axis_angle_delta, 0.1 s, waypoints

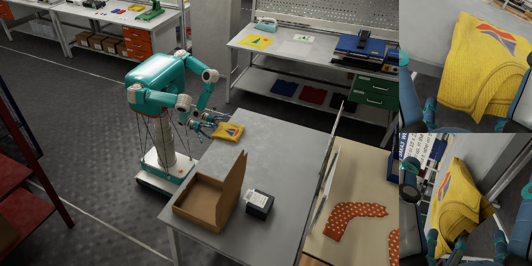R 467 -65 821, 98 3 -17, -17 25 -95, 126, tips 0 -73 123, 95 0 110, 0 73 123, -69 0 123. L 509 66 801, 98 -2 -18, 16 -41 90, 126, tips 0 94 109, 96 0 109, 0 -73 123, -70 0 123. Base. Camera 1166 -1385 2131, -38 65 -66, 87 49 -3

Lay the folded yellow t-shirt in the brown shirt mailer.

right position: 1.1 0.3 -0.2; rotation: 0.72 -0.01 0.69 0.7; thumb: 0.0 0.0 0.0; index: 0.2 0.0 -0.2; middle: 0.0 0.0 0.0; ring: 0.0 0.0 0.0
left position: -0.2 -0.1 0.6; rotation: -0.99 0.01 0.14 3.5; thumb: 0.0 -0.1 0.1; index: 0.1 0.0 -0.1; middle: 0.0 0.0 0.0; ring: 0.0 0.0 0.0
base: 0.0 0.0 0.0
